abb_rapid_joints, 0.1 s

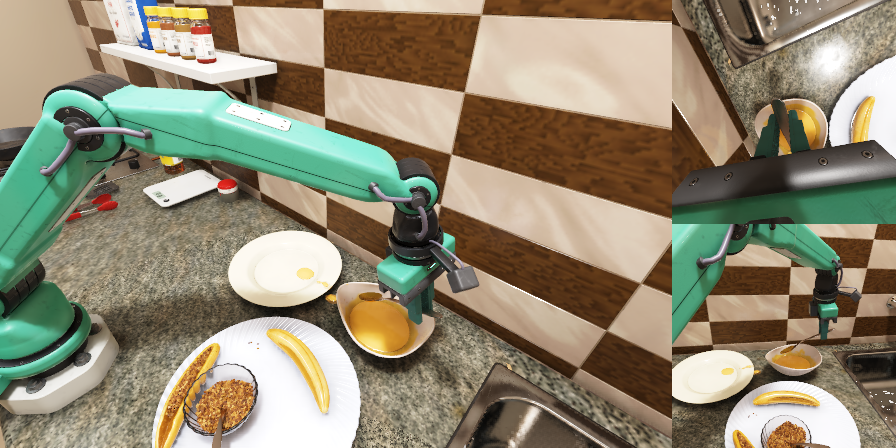R joints 2 42 66 61 50, 622 -27 159, 19 -1 -98, -78 -61 -15, 14. Camera 478 -365 558, 3 82 -57, 100 -4 0
MoveAbsJ [2.5,42.0,66.2,60.9,49.8], vmax, fine, tool0;
g_MoveTo 14.2;

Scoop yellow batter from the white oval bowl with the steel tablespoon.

MoveAbsJ [4.7,45.8,66.0,56.9,49.7], vmax, fine, tool0;
g_MoveTo 0.0;
